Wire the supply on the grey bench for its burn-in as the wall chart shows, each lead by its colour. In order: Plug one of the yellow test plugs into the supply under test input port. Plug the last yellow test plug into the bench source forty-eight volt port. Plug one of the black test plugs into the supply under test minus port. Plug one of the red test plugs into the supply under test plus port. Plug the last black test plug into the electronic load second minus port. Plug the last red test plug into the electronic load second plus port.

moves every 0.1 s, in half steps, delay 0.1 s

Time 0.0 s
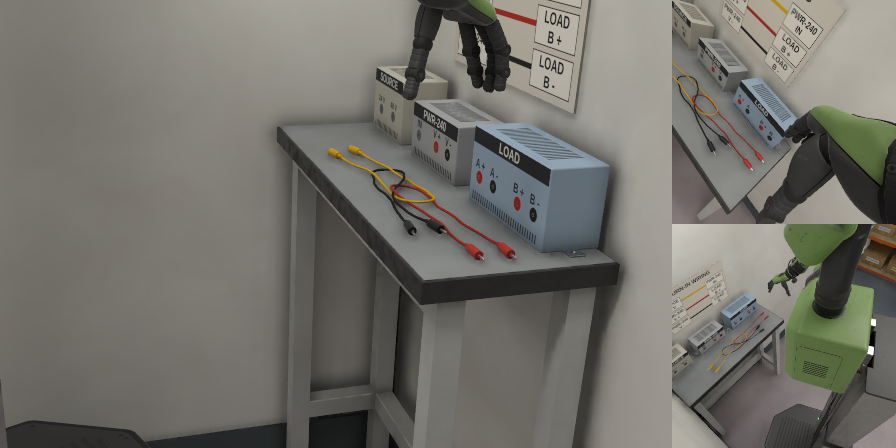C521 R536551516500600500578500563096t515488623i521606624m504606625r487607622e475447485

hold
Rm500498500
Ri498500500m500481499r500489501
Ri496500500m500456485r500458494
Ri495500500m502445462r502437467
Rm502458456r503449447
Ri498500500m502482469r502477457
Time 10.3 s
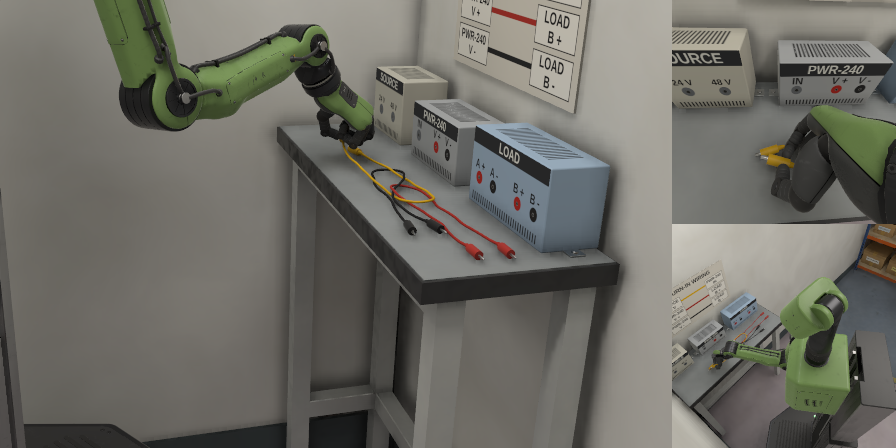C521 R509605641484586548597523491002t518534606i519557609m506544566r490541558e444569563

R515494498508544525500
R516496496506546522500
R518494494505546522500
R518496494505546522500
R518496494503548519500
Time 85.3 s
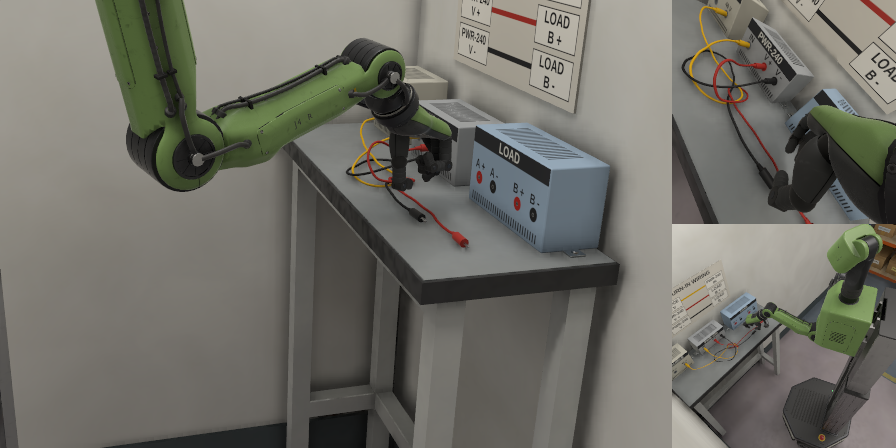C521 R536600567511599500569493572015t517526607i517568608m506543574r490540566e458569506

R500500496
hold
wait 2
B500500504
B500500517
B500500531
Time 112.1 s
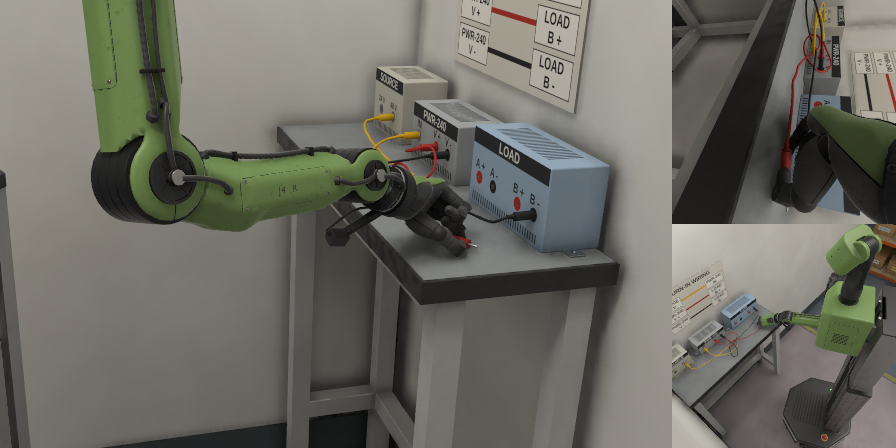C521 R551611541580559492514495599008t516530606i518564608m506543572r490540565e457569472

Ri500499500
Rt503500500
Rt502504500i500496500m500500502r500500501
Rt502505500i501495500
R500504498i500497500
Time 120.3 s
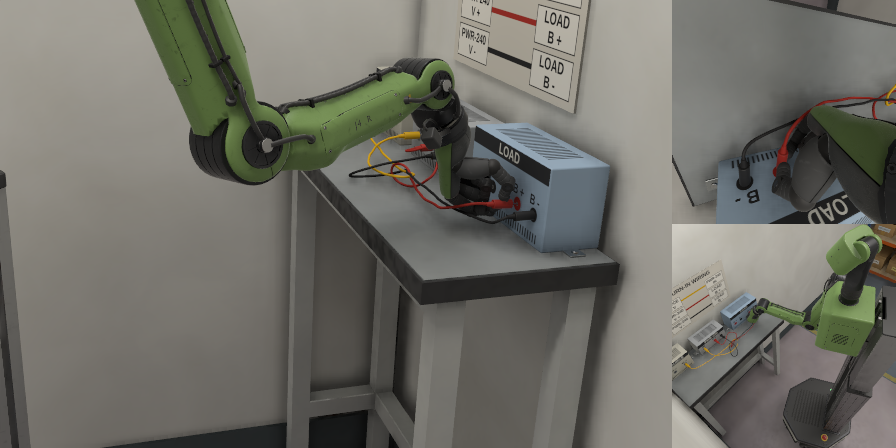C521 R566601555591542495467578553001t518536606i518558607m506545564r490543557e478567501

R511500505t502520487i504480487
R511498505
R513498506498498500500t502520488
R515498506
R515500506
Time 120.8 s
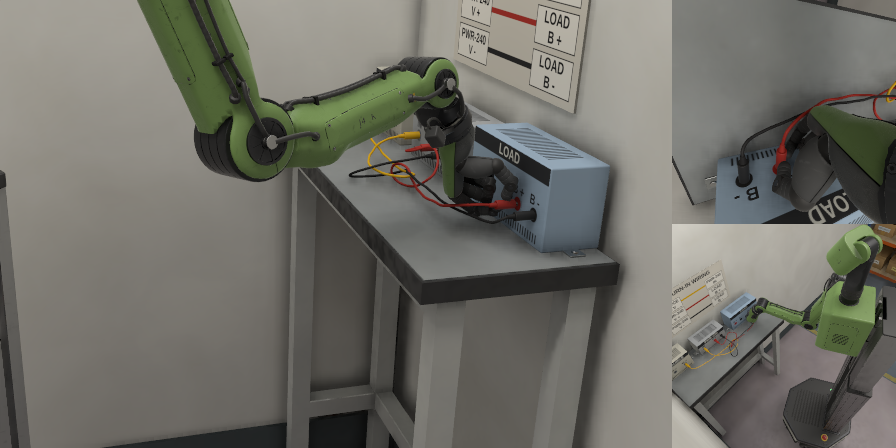C521 R568600555591542494467578552000t518537605i519559608m506545563r490543556e479566503

R517498506
R520498504
R520500504500500498500
R521500507t502516492i505478484
hold
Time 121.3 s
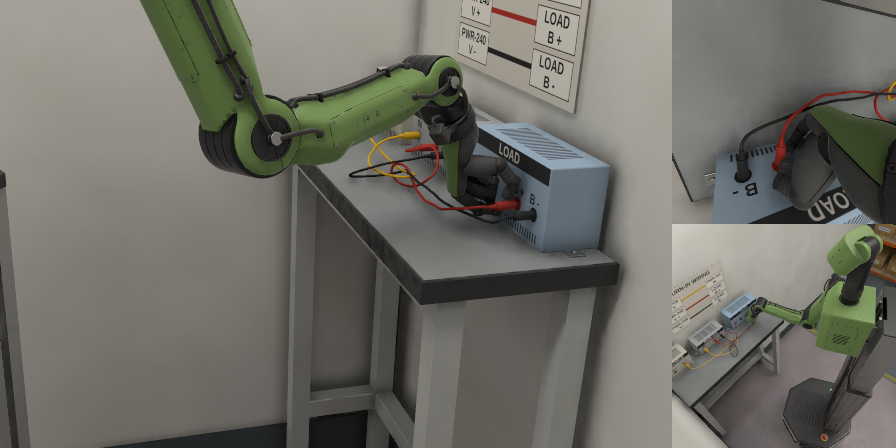C521 R569600556590542494467579552000t519539602i518560610m506545563r490543556e480565503

hold
Rt501511496i504482488
hold
Ri504481487
R506504501t501507499i504483488
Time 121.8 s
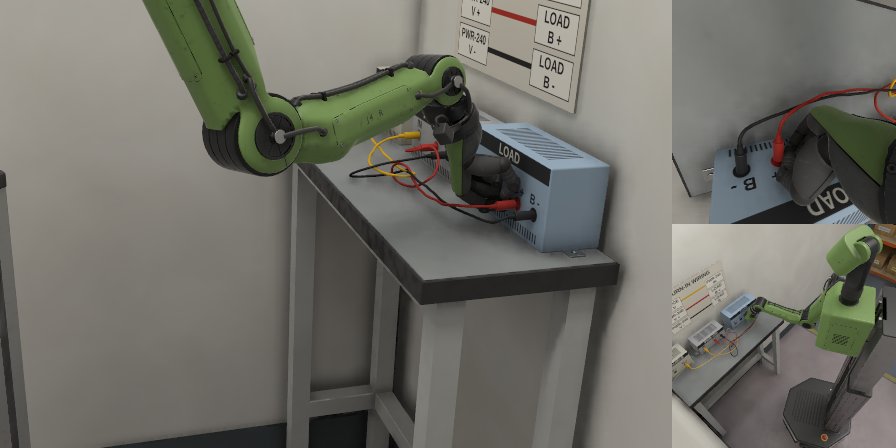C521 R570600557591541494467579552000t519548597i519555607m506545563r490543556e481565504

R500502502t500499504i502491493m500500502r500499503
R496502503502500502500t499489507i499504499m500498507r500497506
R496502503t499483508i499511500m500500507r500499506
Rt499484508i499510500m500500505r500499506
R500500502t499485506m500500502r500500505
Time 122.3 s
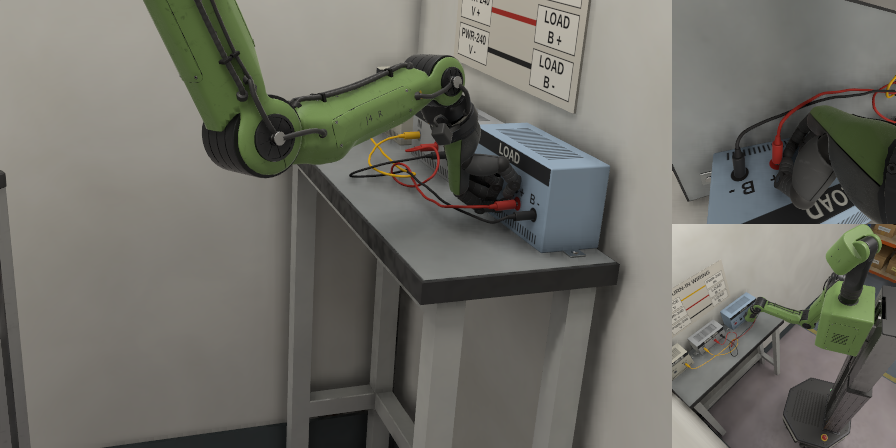C521 R569600557590542494467578553000t518538603i518561607m506544570r490541562e480565504

R502500502t499487504m500500504
R498502500506508501500t499489502m500500504
R497502496512514503500t498491501
R493502495512516503500
R489504495512516503500t500502500
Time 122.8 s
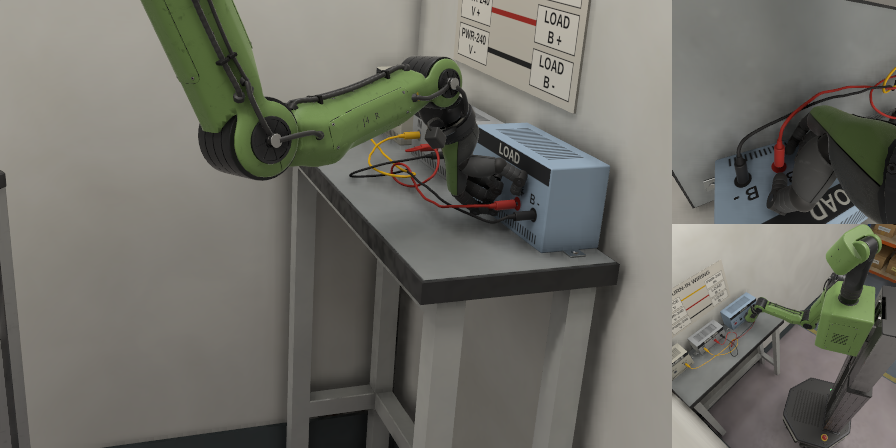C521 R568600556589544490470574560018t517521607i518566608m506544574r490541566e479566503

R489504493514518504500t501506499
R489504493514518504500
R489502493514516504500
R491502493512514503500
R495502495506508503500
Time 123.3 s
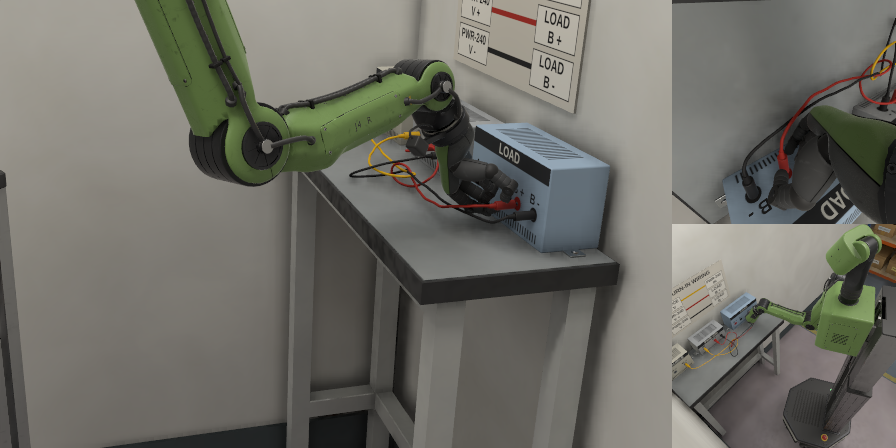C521 R566601554586548483477566572013t518527606i518566608m506544574r490541566e477567501

hold
hold
R500500502504502500500t499500500i500498500
R500500504506504499500t500503500i501495500
R500500502504504498500t500503500
R500500500502502500500t500504500i500495500
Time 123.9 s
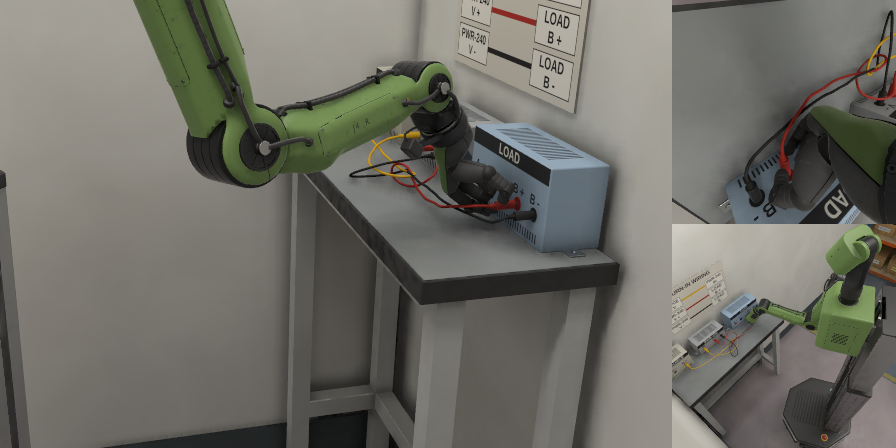C521 R565602554585549481480563575011t517528607i518564608m506544574r490541566e477567500

Rt500503500i500495500
Rt500503500i500495500
Rt500503500i501495500
Rt500503500i500500499
Rt501506496i502493495m500500499r500500499
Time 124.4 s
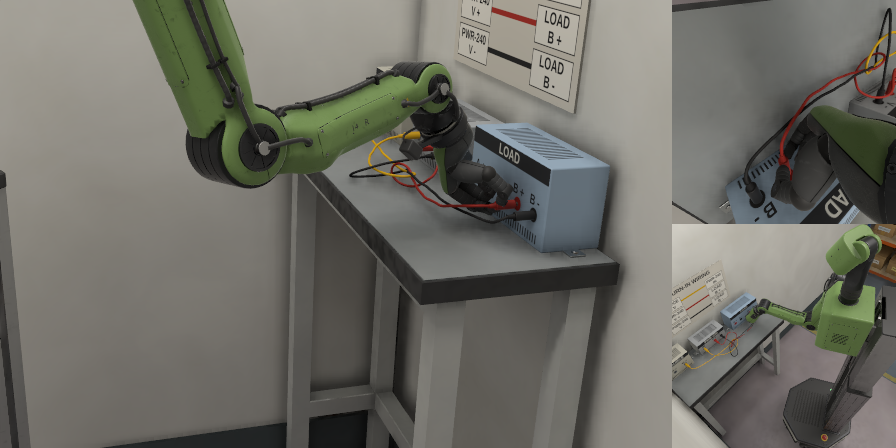C521 R565602554585550481480562576003t517533607i518557609m506544574r490541566e476567500

Rt502514492i503486491m500500497r500500497
R500498500496498503500t502519488i504480486
R500496500491496505500m500500497r500500497
R504496500492496503500t503520487i505479486m500500497r500500497
R508498501m500500497
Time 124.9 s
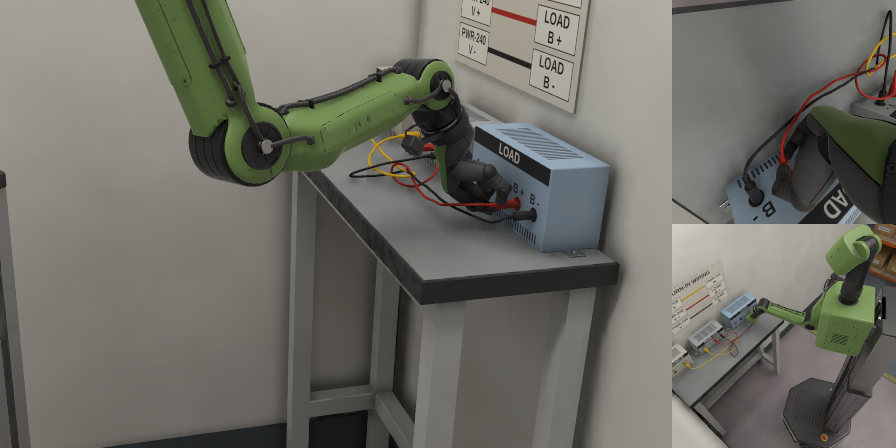C521 R565602554584551481478564573001t518534606i519557608m506544571r490541563e477567501

R510498503m500500497r500500497
R514496504m500500497r500501497
R516496504
R516498504m500500497r500501497
R518498504
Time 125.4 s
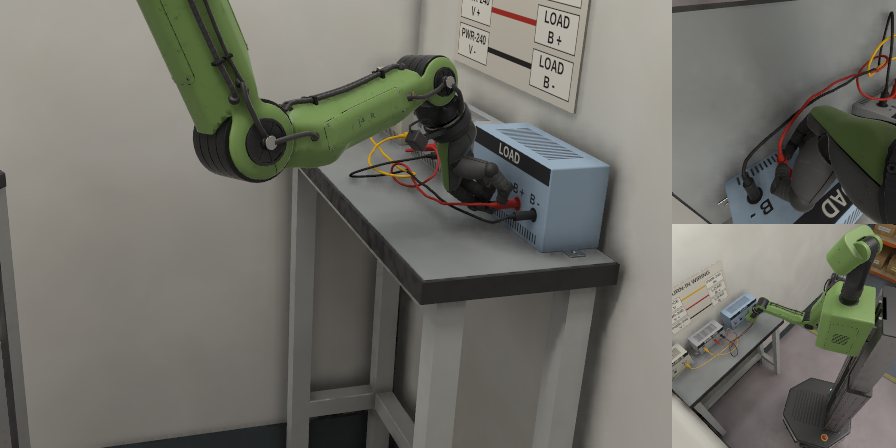C521 R566601554584551480477566572001t519534606i518557608m507544567r490541558e479566502

R520496504
R519496506t500520488m500501498r500501499
R520498504500500498500
R518498504
hold
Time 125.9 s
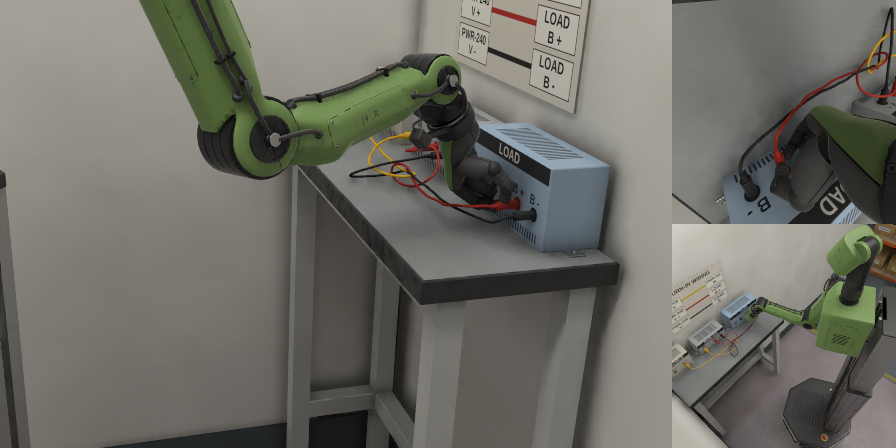C521 R567601555584551480477566572001t520535606i518557608m507545563r490543556e480566503

hold
R512500499
R510500499t500515492i503484490
R504500500500500500500t500505497i501494497
R498502502t500499500i500501500
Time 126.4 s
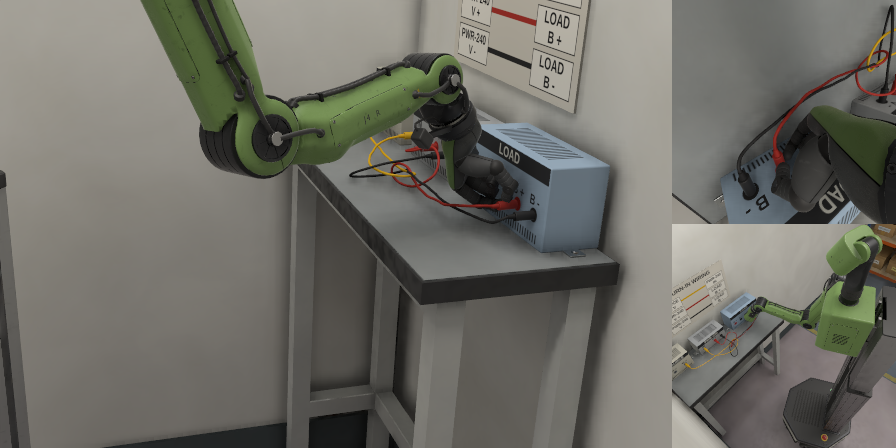C521 R567601555584551480477566572001t519535606i519557608m507545563r490543556e480565503

Rt500497500i499502500
R498502500500500500500t500496502i499504500
Rt500495501i499505500
Rt499495500i499507500m500499505r500498504
R495504495500498498500m500498507r500497506
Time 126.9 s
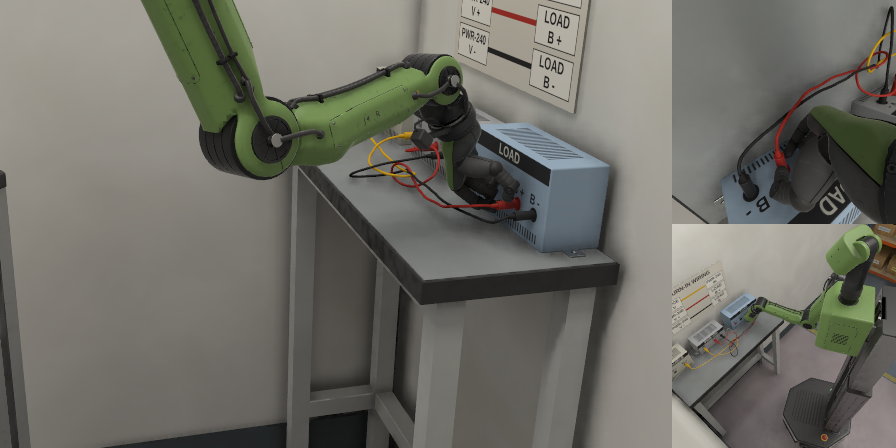C521 R567601555584551480477566572008t519530607i518561608m507545563r490543556e480566503

R489506491501496494500m500498508r500498508
R491504491m500500506
Rm500501504r500500504
hold
hold
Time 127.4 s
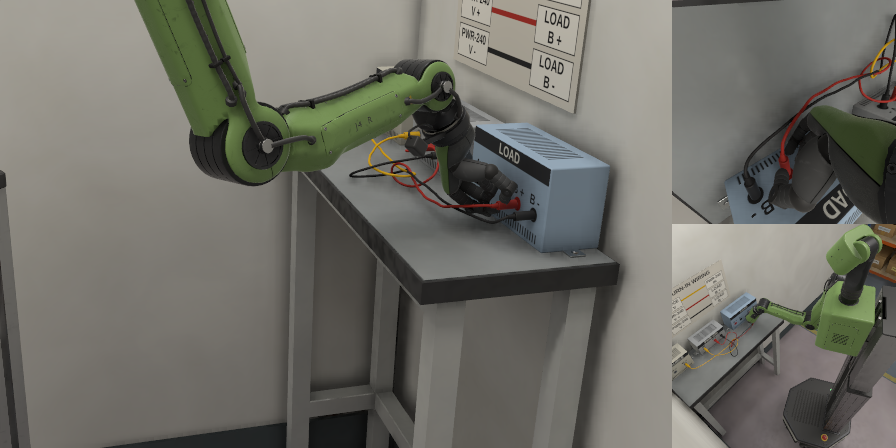C521 R566602554585549482477566572012t518528606i517566608m507544573r490540565e477567501

R500500498502502498500t500505500i501495500m500500501r500500501
R500500498506506499500
Ri501495500
Rt500502500i501495500
Ri500495500
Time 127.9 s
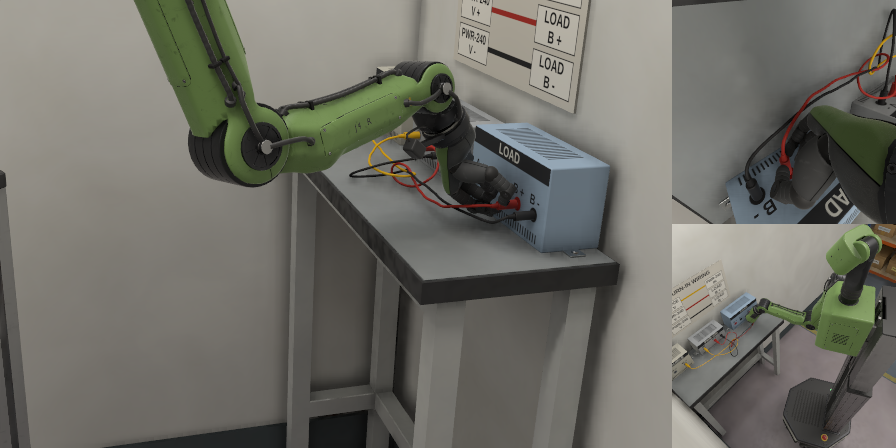C521 R566602553585549481479564574004t518533606i519560608m507544574r490540566e477567500

Rt500502500i500495500
Rt500501500i500499499
Rt501506496i502492495m500500499r500500499
Rt501514492i503485490m500500497r500500497
Rt502519488i504480486
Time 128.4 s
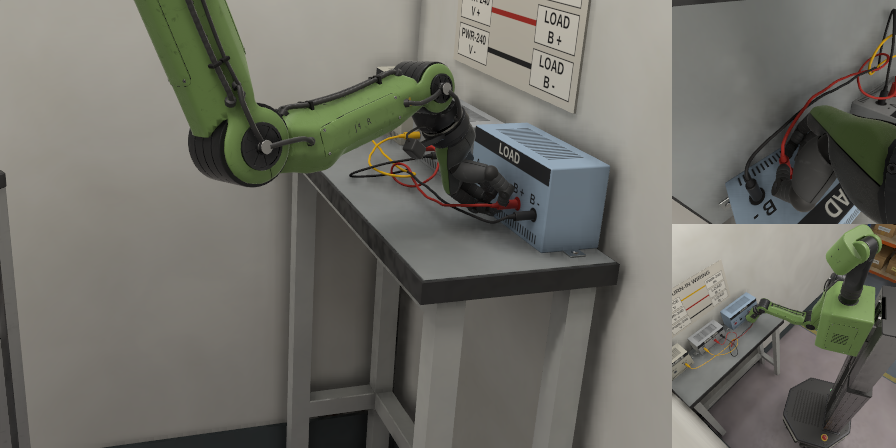C521 R566602554585549481479564574002t518534606i519558608m507544573r490540565e477567500

R500498500498500502500m500500497r500500497
R502496500493498505500t503520488i504479486m500500497r500500497
R504496502t503520488m500500497
R508496503m500500497r500500497
R512496503i505479485m500500497r500501497
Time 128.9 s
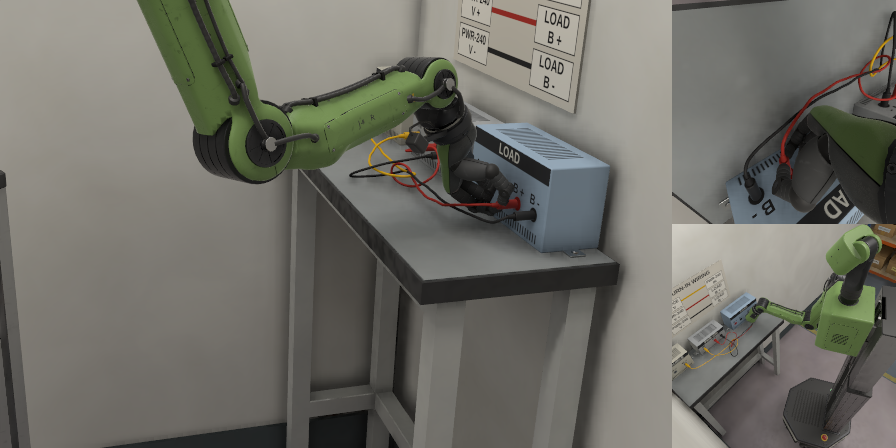C521 R566602554584551480477566572001t518534606i518558609m507544569r490540561e478566501

R514496504
R516496504m500500497r500501497
R518496504500500498500
R518494504
R519494506m500501498r500501499
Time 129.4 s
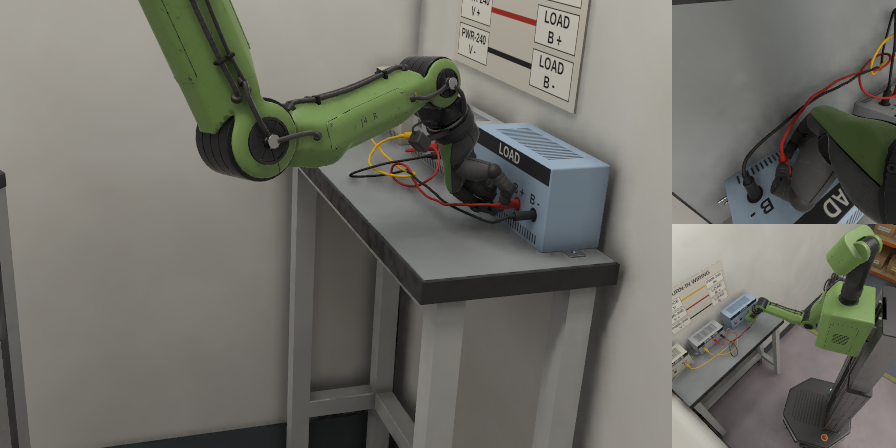C521 R567602554584551480477566571001t519534606i518558608m507544564r490541557e479566502

hold
hold
R512496501
R506498499
R500500498
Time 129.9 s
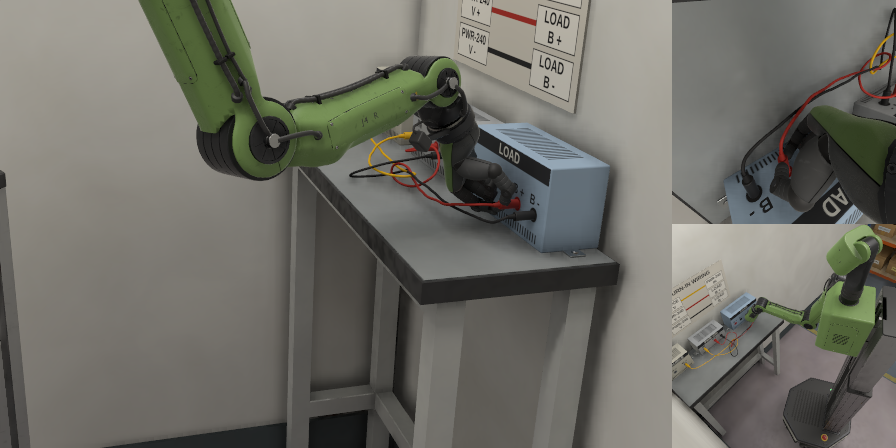C521 R567601554584550480477566572002t520534606i518558608m507545563r490542556e480566502

R497502496
hold
hold
Rt501516491i504483489r500501500
Rt500506497i501494497r500501500
Rt500499500i500501500r500499500
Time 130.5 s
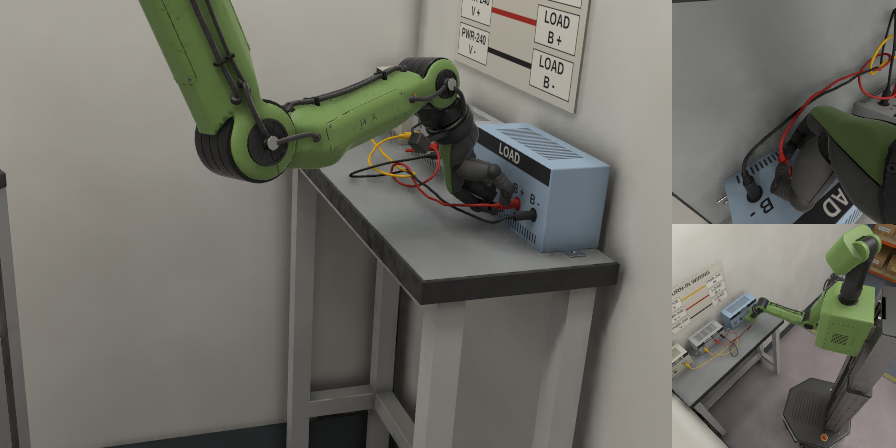C521 R567601554584550481477566572001t519535606i518558609m507545563r490543556e479566502

Rt500497500i500502500r500499500
R498500498t501496502i500504500
Rt501495501i500504499
R500500502500500500500t499495501i499508499m500499505r500499504
R500500502t498497499i499505499m500498507r500498506
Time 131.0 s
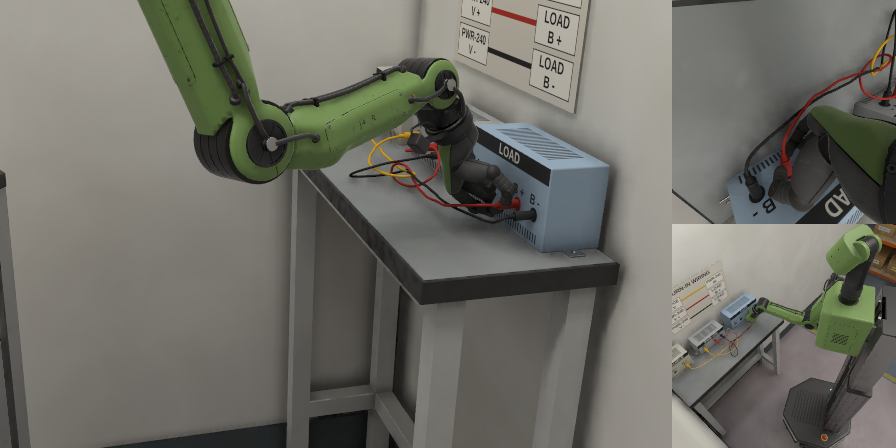C521 R566602553584550480477566572009t520530607i518562609m507545563r490542556e479566501

Rm500499509r500499508
hold
R498496502m499501504r500500504
R491482509502498500500
R480464516504496498500
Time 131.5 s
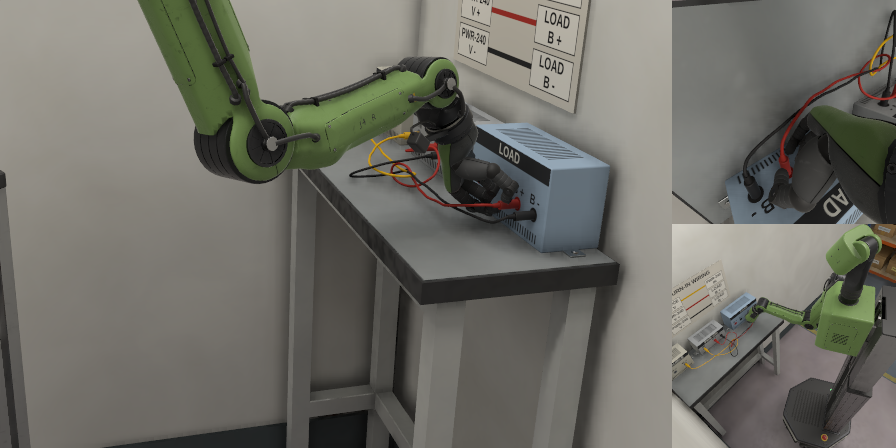C521 R566601554584550481477566572012t518528606i517567608m506544573r490540565e479566502

R459448509507494495500i500499500m500500501
R446442497509494491500
R461462493507496493500
R486486496
hold
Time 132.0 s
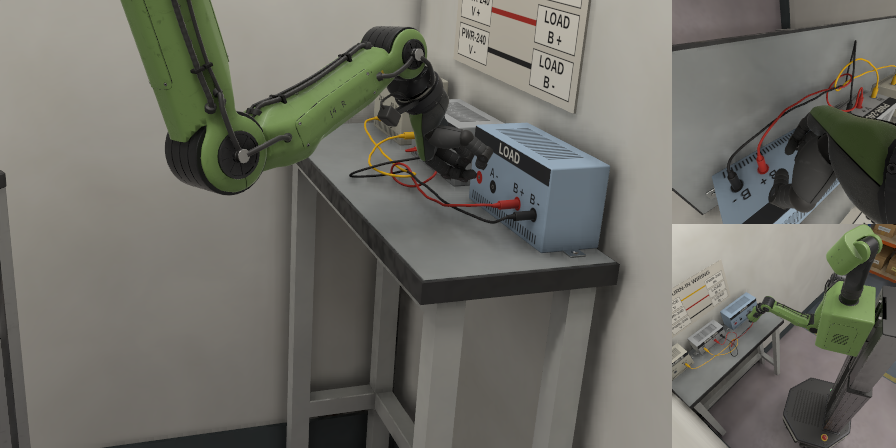C521 R556590555587547488477562575012t518528606i517566608m506544574r490540566e471569499

hold
R463480485511498489500t499496500i499504500
R425460471523494477500t498488502i499512500
R404450460528490471500t497485508i498516509
R406444458528490469500t497486510
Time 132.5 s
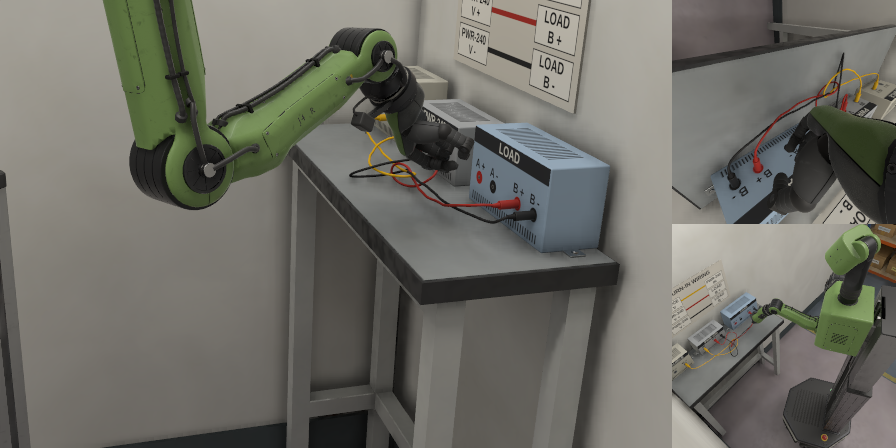C521 R547584552592539495481556580023t516520608i516574609m506544574r490540566e462571492

R412440459528490469500i499507507
R420438462526490471500i500504503
R431440467523492475500t500498501
R449450476518494482500t501499501
R473470489509496489500
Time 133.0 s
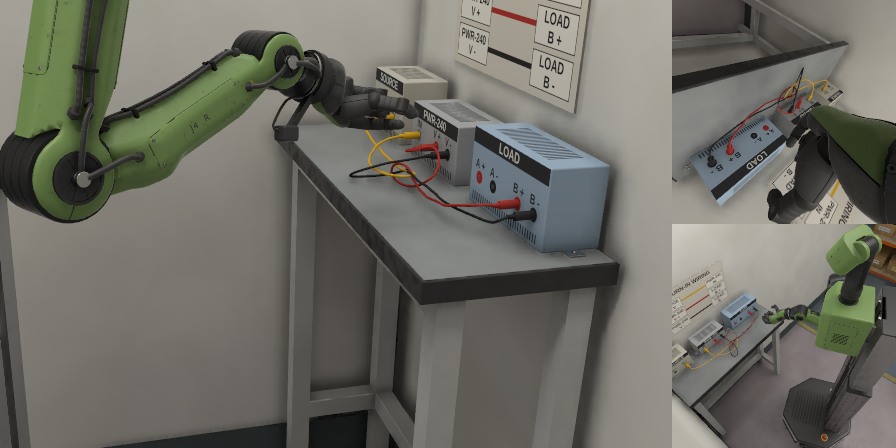C521 R526568542598515509486540591041t514509617i515586619m506544574r490540566e435567469

R492490499
hold
hold
hold
hold
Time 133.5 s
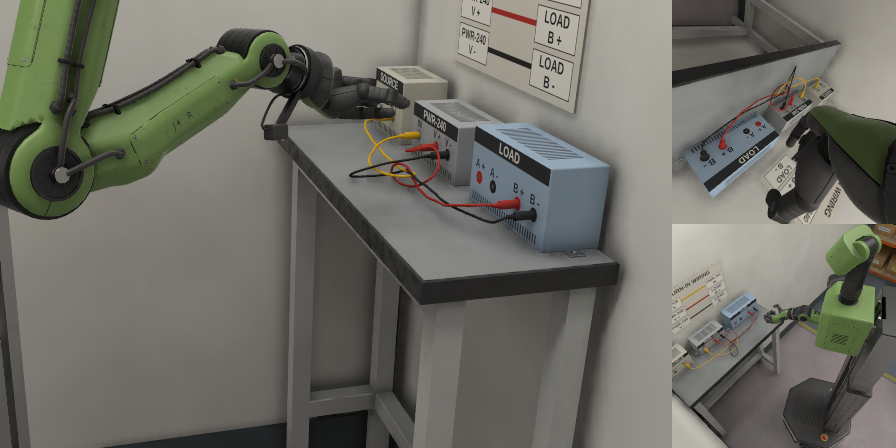C521 R524565541599512510486538591041t515508618i515586619m506544574r490540566e431565465

hold
hold
hold
hold
hold
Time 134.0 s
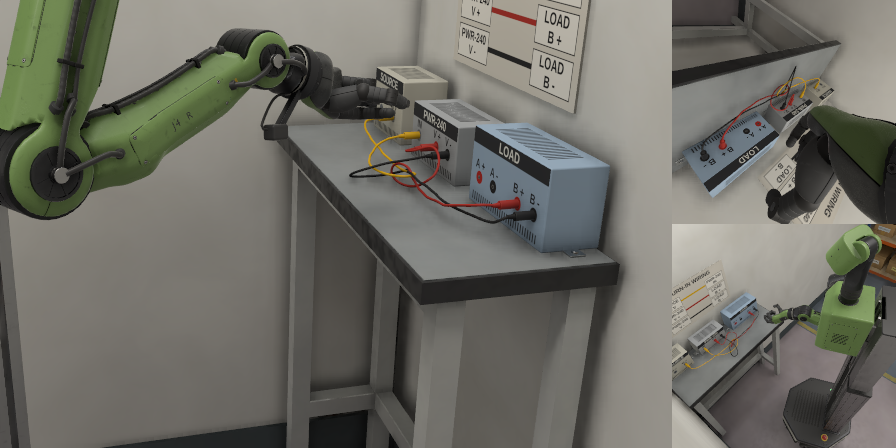C521 R524565541599512510486538591041t515508618i515586619m506544574r490540566e431565465

hold
hold
hold
hold
hold
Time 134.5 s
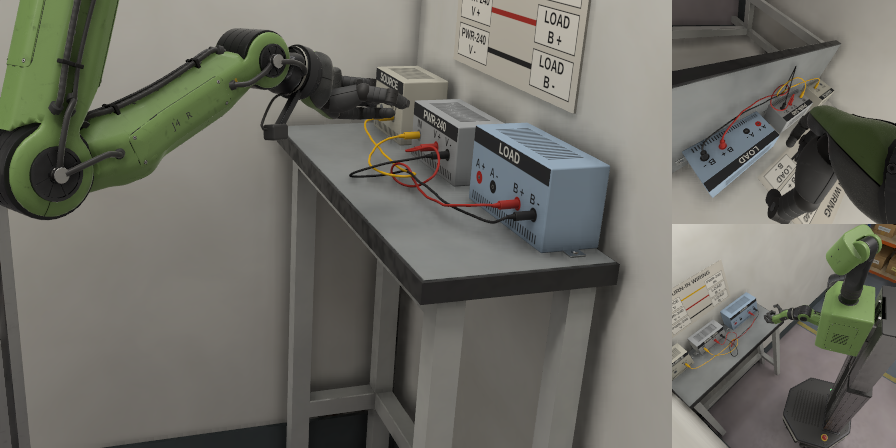C521 R524565541599511510486538591041t515508618i515586619m506544574r490540566e431565465

done
